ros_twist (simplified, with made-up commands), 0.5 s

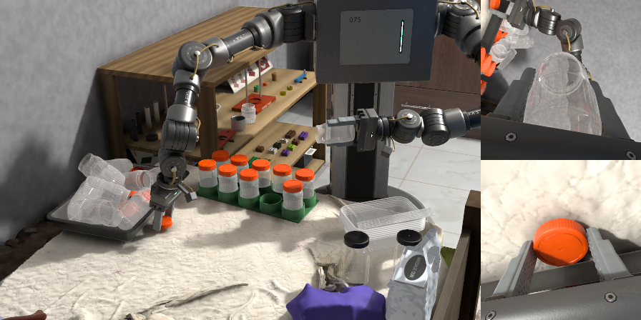R 492 -634 24, -8 -24 -97, 94 -33 0, 55. L 443 -154 267, 17 -99 0, 20 3 98, 54. Base. Camera 1943 -280 923, -90 -7 -44, -6 100 -5

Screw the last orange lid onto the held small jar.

right_twist: {linear: {x: -0.012, y: 0.053, z: 0.140}, angular: {x: 0.37, y: 0.16, z: -0.17}}
right_gripper: {position: 0.045}
left_twist: {linear: {x: 0.000, y: 0.000, z: 0.000}, angular: {x: 0.00, y: 0.00, z: 0.00}}
left_gripper: {position: 0.045}
cmd_vel: {linear: {x: 0.000, y: 0.000}, angular: {z: 0.000}}
